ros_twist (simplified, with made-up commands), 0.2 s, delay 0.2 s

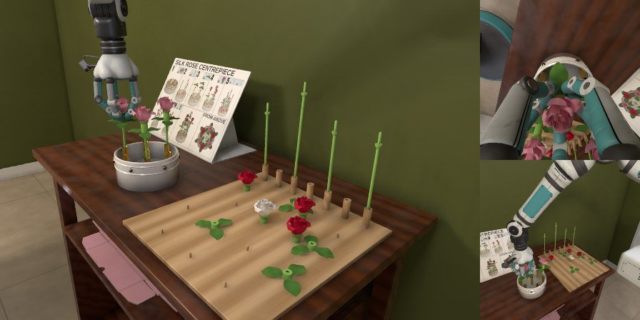R 511 395 178, 2 -4 -100, 89 -45 4, 19, tips 0 -17 146, 17 -5 146, 10 14 147, -10 14 146, -17 -5 146. Base. Camera 135 -471 418, 63 69 -37, 75 -66 3

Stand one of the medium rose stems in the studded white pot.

twist: {linear: {x: 0.002, y: -0.003, z: 0.004}, angular: {x: 0.09, y: 0.02, z: 0.00}}
gripper: {position: 0.045}
thumb: {thumb_x: 0.000, thumb_y: -0.037, thumb_z: 0.000}
index: {index_x: 0.034, index_y: -0.014, index_z: -0.001}
middle: {middle_x: 0.020, middle_y: 0.026, middle_z: -0.001}
ring: {ring_x: -0.023, ring_y: 0.031, ring_z: -0.001}
little: {little_x: -0.034, little_y: -0.014, little_z: -0.001}
cmd_vel: {linear: {x: 0.000, y: 0.000}, angular: {z: 0.00}}
